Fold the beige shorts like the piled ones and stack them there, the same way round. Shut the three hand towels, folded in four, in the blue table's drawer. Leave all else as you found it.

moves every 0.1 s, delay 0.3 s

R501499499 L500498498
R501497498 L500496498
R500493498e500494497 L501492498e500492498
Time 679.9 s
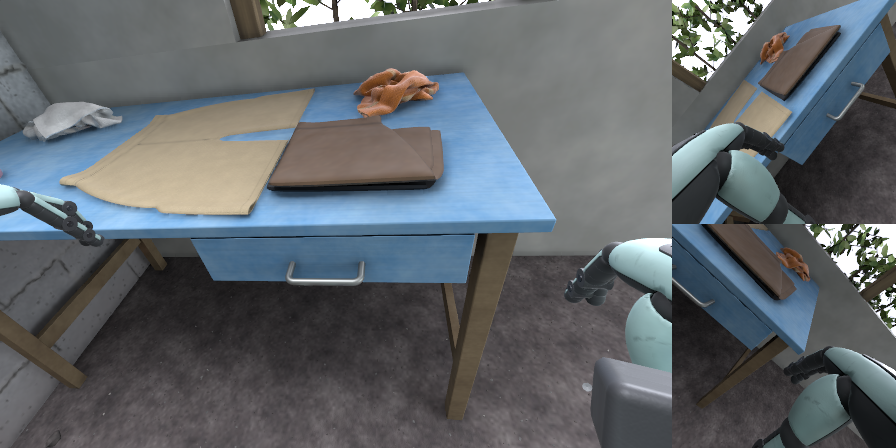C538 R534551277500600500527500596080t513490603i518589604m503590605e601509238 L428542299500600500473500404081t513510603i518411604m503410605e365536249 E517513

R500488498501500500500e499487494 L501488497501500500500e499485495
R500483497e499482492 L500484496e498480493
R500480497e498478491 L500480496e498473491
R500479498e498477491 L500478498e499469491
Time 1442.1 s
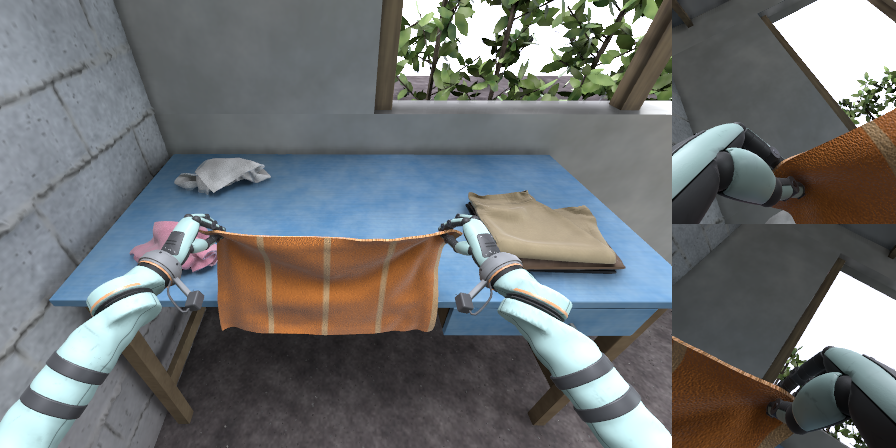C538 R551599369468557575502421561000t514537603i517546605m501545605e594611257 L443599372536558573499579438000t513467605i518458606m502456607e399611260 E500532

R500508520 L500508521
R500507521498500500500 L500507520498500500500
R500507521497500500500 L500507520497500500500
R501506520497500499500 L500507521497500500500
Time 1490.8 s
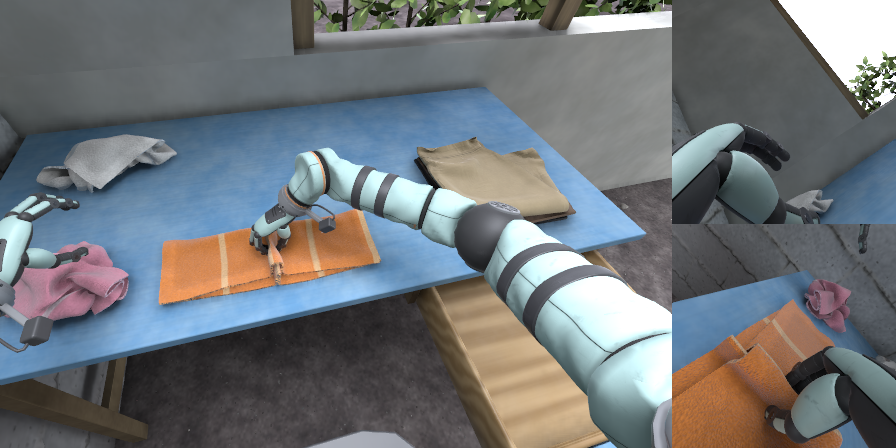C549 R471634348500600500403500477006t514533602i517551604m503553604e552580314 L408590325518564575515573433054t512494605i518427605m503428605e389606210 E486543

Rm501486495
Rt505532480m500486494
Ri499474487m500485494
hold
Rt505533479i499473486
hold
Rm500485493
R502500500
R502498500
R502494499
R502490499
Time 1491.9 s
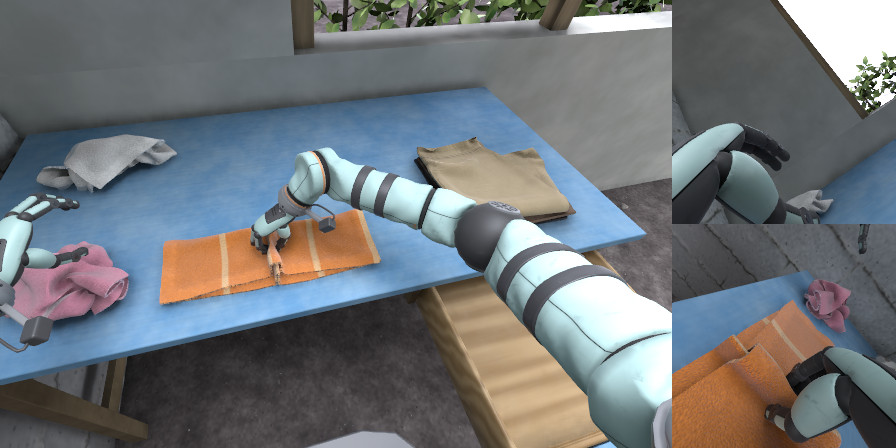C549 R471634348500600500403500477006t514533602i517551605m504552605e552580315 L408590325518564575515573433054t512494605i518427605m503428605e389606210 E486543

R501487499
R501486499
R501485499t505534478
R501484499
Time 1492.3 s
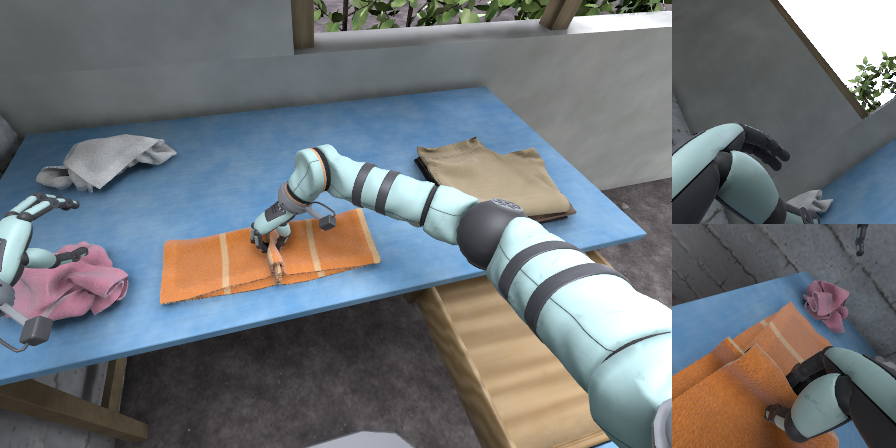C549 R471632348500600500403500477005t514533602i517551605m503551605e553579315 L408590325518564574515573433054t512494605i518427605m503428605e389606209 E486543

R501482499
R501481499i499473486
R501480499
R501478499
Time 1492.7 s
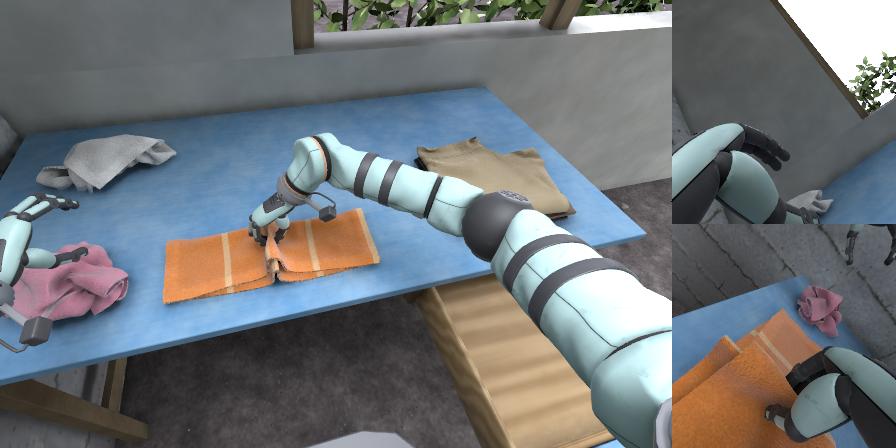C549 R471625348500600500403500477005t514533602i517551605m503551605e555576316 L408590325518564574515573433054t512494605i518427605m503428605e389606209 E486543

R501477500m501485493
R501476499
R501474499
R501474499t505535478
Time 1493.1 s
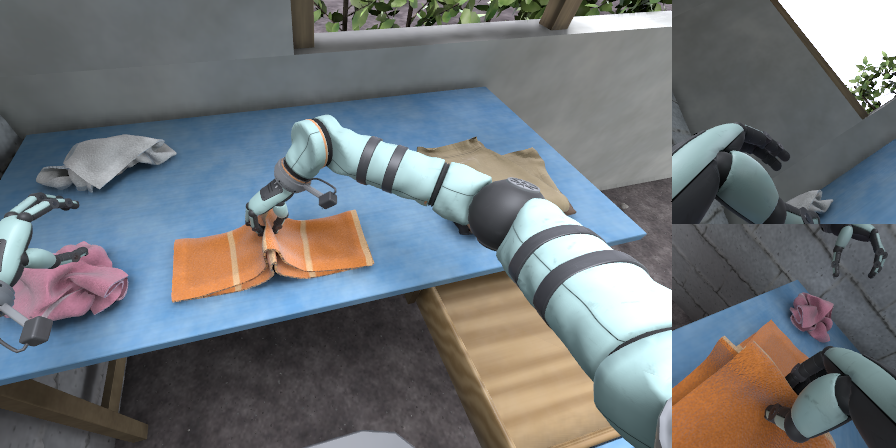C549 R471617348500600500403500477005t514533602i517550605m503551605e556571318 L408590325518564575515573433054t512494605i518427605m503428605e389606209 E486543

R501474499
R501474499i499473485
R501473499i499472485
R501474499m500484492
